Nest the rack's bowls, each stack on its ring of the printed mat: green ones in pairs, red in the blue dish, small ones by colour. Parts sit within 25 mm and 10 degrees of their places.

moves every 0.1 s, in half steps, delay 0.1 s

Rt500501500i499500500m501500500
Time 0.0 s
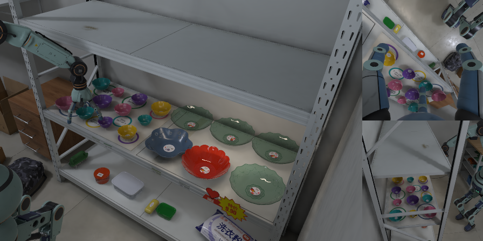C535 R395709561500600500404500527142t500418647i571541647m429541647e337593522

R500500500500526500500t500512500i490494500m510494500
R500500500500564500500
R500500500500588500500t500511499i491495499m509495499
R500500500500594500500t500507499i491495499m509495499
R500500500500570500500t500506500i490495500m510495500
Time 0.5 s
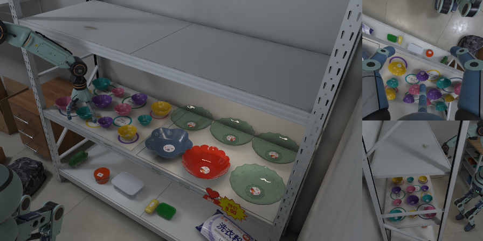C535 R395709561500600500435500576119t500432646i558534647m442534647e337593522

R500500500500532500500t500505500i490494500m510494500
Rt500506500i489494500m511494500
Rt500507500i490494500m510494500
Rt500508500i490494500m510494500
Rt500508500i490494500m510494500
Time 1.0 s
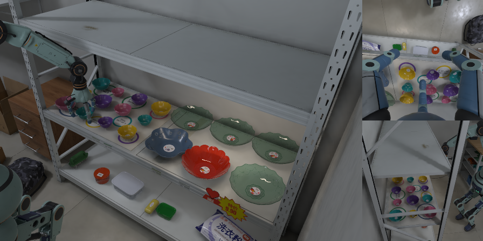C535 R395709561500600500447500585089t500442647i543525647m457525647e337593522

R500506500t500508500i490494500m510494500
R499518501t500509500i490494500m510494500e500518503
R499532501t500510500i490494500m510494500e497534503
R500544500t500512500i490494500m510494500e500544506
R501552501t500512500i489494500m511494500e503544509
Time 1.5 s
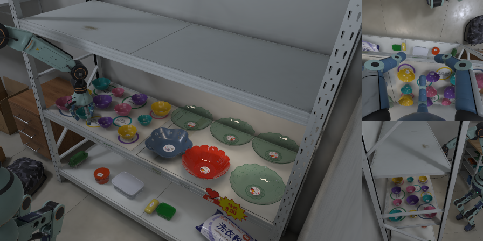C535 R395715561500600500447500585057t500457647i529517647m471517647e338600523

R501550501t500512500i489494500m511494500e503544509
R500540500t500512500i495497500m505497500e497540506
R500536500t500512500i495497500m505497500e496540504
R500540500t500512500i497498500m503498500e496542507
R500542500t500502499i495497498m505497498e496542507
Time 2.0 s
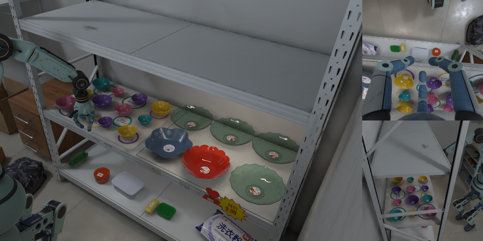C535 R395728561500600500447500585029t500475647i519511647m481511647e337611525

R500538500t500505497i489494495m511494495e496542507
R500538500t500503500i499500500m501500500e496540507
R500534500t500506499i496498499m504498499e497538506
R500534500t500509497i492495496m508495496e496536504
R500530497t500500501i504502501m496502501e494534503
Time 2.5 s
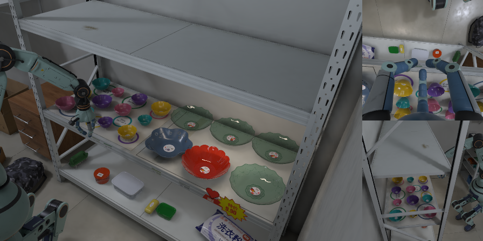C535 R395738561500600500447500585013t500482645i511507644m489507644e336622527

R500518497e494524500
R499506499
Ri504502502m496502502
hold
hold
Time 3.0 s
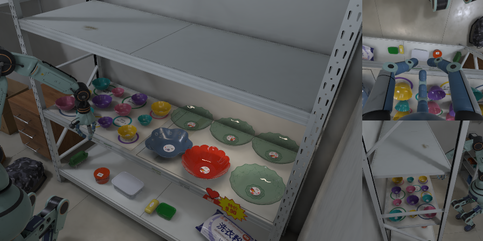C535 R395740561500600500447500585024t500480647i517510647m483510647e335625527

hold
B502499497
B509493486
R501502501 B519485469
B528477453
B535471443
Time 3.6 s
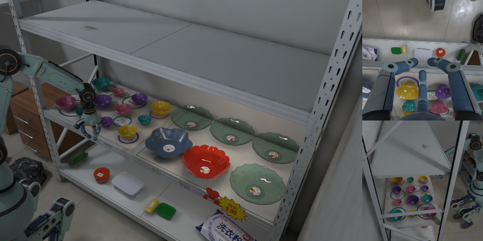C535 R408740559500600500454500589024t500480647i517510647m483510647e345625530

B537468438
B535470441
B530476450
B522482463
B511491480
